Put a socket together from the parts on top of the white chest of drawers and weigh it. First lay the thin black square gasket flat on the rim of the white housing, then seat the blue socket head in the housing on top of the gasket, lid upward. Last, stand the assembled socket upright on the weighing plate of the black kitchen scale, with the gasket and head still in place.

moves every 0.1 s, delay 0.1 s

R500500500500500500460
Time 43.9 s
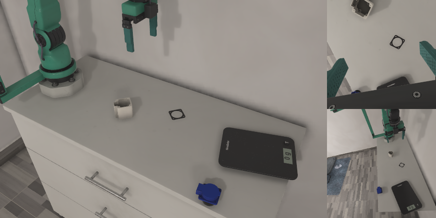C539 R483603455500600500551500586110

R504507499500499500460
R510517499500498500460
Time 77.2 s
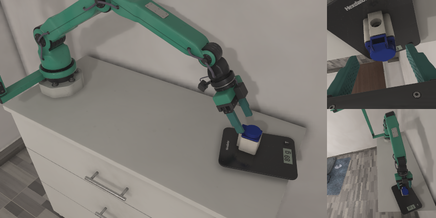C539 R557642411549583474547500588072

R492487505
hold
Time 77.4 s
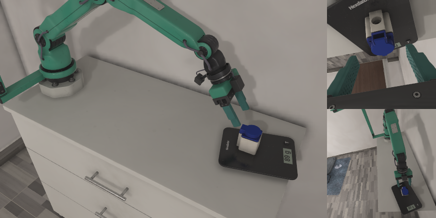C539 R555640412549583474547500588072

hold
hold
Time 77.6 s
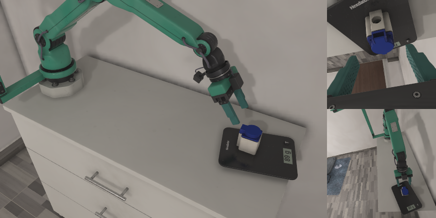C539 R555639413549583474547500588072

hold
hold
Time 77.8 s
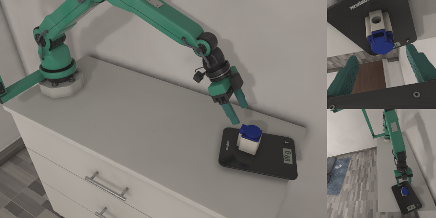C539 R555639413549583474547500588072

hold
hold
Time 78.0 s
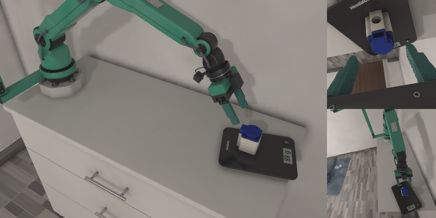C539 R555639413548583474547500588072

hold
hold
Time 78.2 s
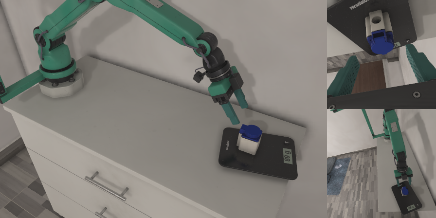C539 R555639413548583474547500588072

hold
hold
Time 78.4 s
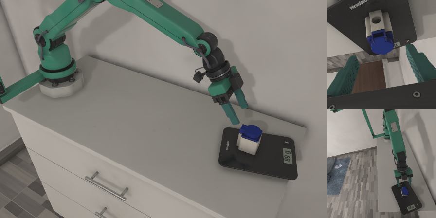C539 R555639413548583474547500588072

done
